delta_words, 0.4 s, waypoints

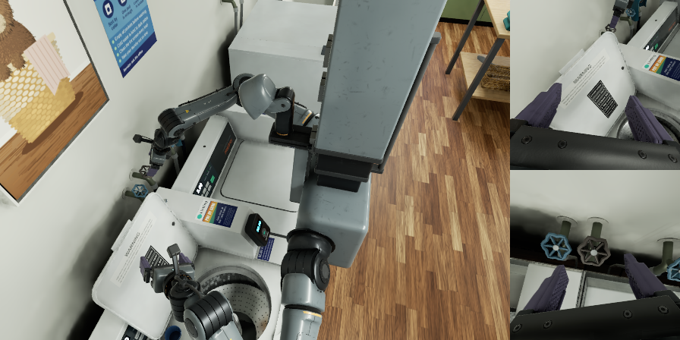R -435 997 880, -50 85 14, -6 -20 98, 83. L -267 846 392, -50 52 69, 85 43 30, 94. Base. Camera 2236, -2 77 64, 100 2 0

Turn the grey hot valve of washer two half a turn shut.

R left 13 down 20 away 3 tipaway 0 close 3 L right 0 B500500500
